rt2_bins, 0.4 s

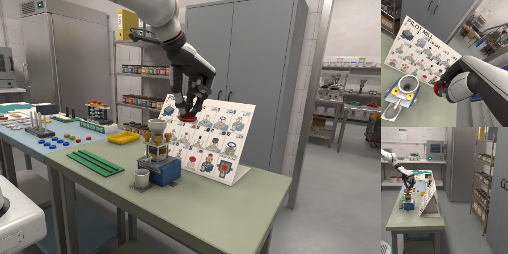R 540 -249 256, 2 -1 -100, 99 -10 2, 7, tips 22 53 176, 34 79 178, 9 82 178, -14 61 80, -31 59 73. Base. Camera 3 -631 371, 80 55 -25, 57 -82 5

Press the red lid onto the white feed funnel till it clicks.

0 108 189 144 129 127 147 255 128 128 128 128 128 128 128 128 128 128 128 128 128 128 128 128 128 128
